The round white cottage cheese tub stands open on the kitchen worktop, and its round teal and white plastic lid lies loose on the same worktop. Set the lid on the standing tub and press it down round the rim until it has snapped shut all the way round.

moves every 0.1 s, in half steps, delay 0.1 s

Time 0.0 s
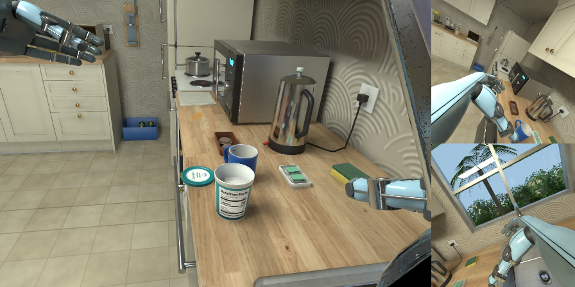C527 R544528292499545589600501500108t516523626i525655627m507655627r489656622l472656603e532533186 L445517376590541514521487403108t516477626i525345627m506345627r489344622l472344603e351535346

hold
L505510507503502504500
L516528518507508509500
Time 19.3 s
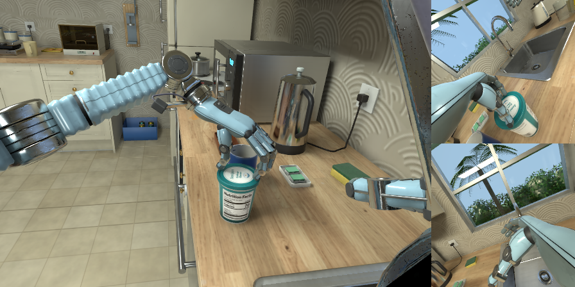C527 R544528292499545589600501500108t516523626i525655627m507655627r489656622l472656603e532533187 L516578380501600500406501534066t516452628i525370627m507370627r489369623l472366606e425550353

L498534500m499500500
L500536502t500501500
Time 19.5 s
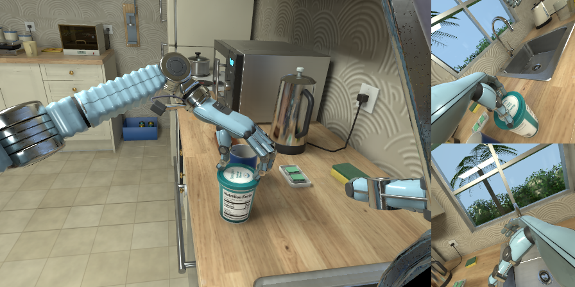C527 R543527292500545589600501500108t516523626i525655627m507655627r489656622l472656603e532533187 L515578380502600500406502534066t516452628i525370627m507370627r489369623l472366606e424551353

L500536502t501501500
L500534502
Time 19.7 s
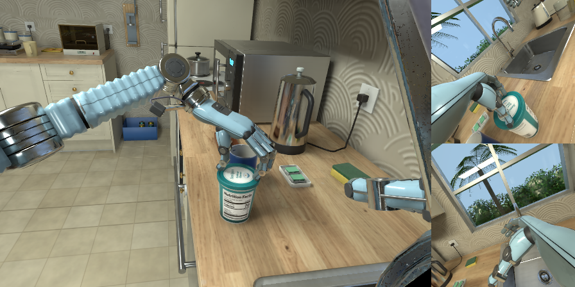C527 R543527292500545589600501500108t516523626i525655627m507655627r489656622l472656603e532533187 L515578380502600500406502534066t515452628i524370627m506370627r489369623l472366606e424551353

R501500504 L498518502i501499501e500494502
L498500502
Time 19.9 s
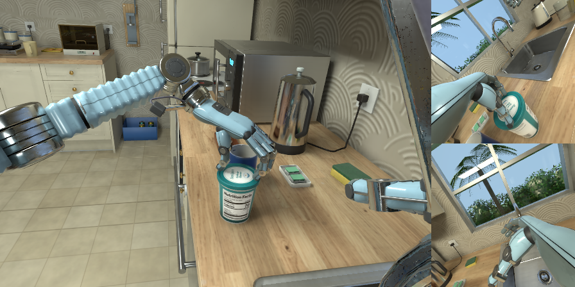C527 R543528292500545589600501500108t516523626i525655627m507655627r489656622l472656603e532533187 L516578380502600500406502534066t515452628i524370627m506370627r489369623l472366606e424551353

L498490502
L498482500i501499501
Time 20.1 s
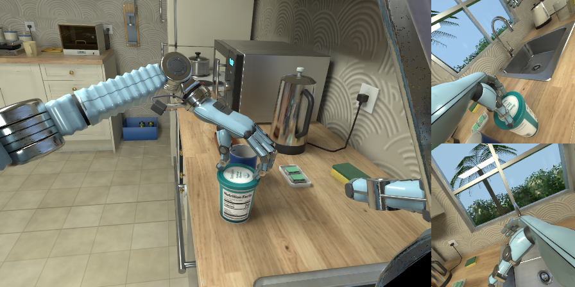C527 R544528292500545589600501500108t516523626i525655627m507655627r489656622l472656603e532533187 L515578380500600500406500535066t516452628i525369627m506370627r489369623l472366606e425549353

L500482500i500500501
L500492500i500501500
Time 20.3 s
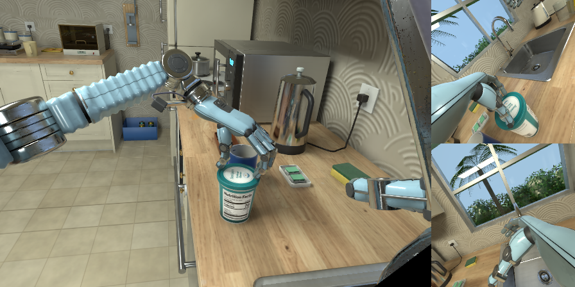C527 R544528292500545589600501500108t516523626i525655627m507655627r489656622l472656603e532533186 L515576380500600500406500535067t516453628i525369628m506370627r489369623l472366606e425547353

L500498500
R500500498
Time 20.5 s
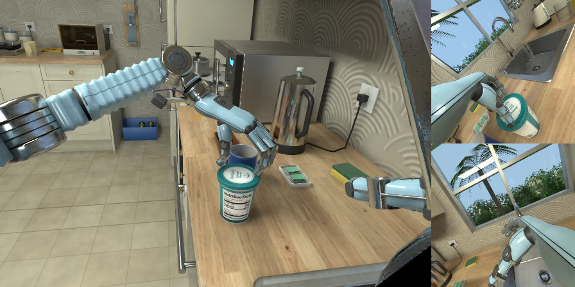C527 R543528292500545589600501500108t516523626i525655627m507655627r489656622l472656603e532532186 L516575380500600500406500535067t516453628i525369628m506370627r489369623l472366606e426547353

R500500498
hold
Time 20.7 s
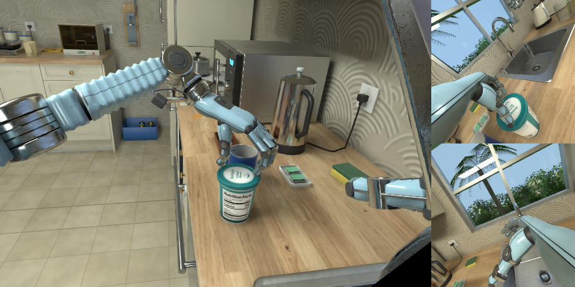C527 R544528292500545589600501500108t516523626i525655627m507655627r489656622l472656603e532533186 L516575380500600500406500535066t516453628i525370628m506370627r489369623l472366606e426547353

L498498500t500506500i500494500m500494500r500494500l500494500
L494484497494496497500t500515500i500482500m500482500r500483500l500483500
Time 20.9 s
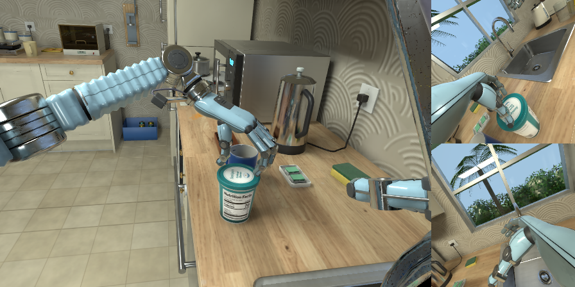C527 R544528292499545589600501500108t516523626i525655627m507655627r489656622l472656603e532533186 L515575380500600500406500535069t516454628i525369628m506368627r489368623l472365606e425547353

L491468495488490497500t500521499i499479500m500480499r500480500l500481498
L485454494483484494500t500514500m500483500l500487496
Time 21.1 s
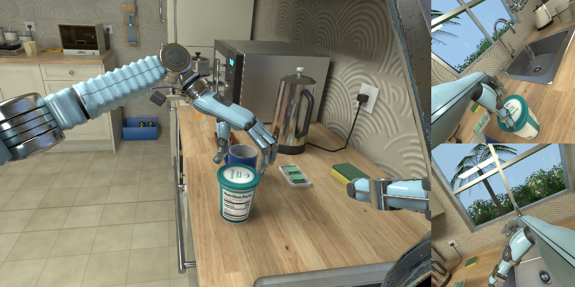C527 R544528292499545589600501500108t516523626i525655627m507655627r489656622l472656603e532533186 L515573380501600497405502532088t516462628i525358628m506358628r489357623l472352607e425547353

L480446496479480491500t500512498i500491499r500491499l501499500
L468446502477480489500m500496500r500495500l500499499
